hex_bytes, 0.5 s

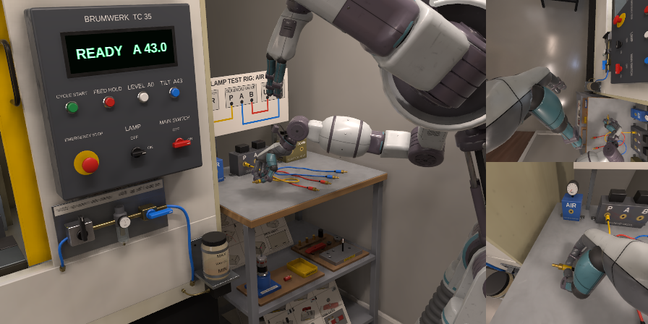R 36 591 1645, -31 85 -43, -54 21 81, 0, tips 24 42 133, 27 69 135, 9 56 78. L 96 128 1223, 6 68 73, 39 -69 60, 119, tips 21 14 152, 30 -130 154, 6 -130 154. Base. Camera 645, -2 29 96, 100 5 0

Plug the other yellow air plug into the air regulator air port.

90F9D87D96D595BC25FFF800800800800800800800800800800800800800800800000800800800800800800800800800800800800
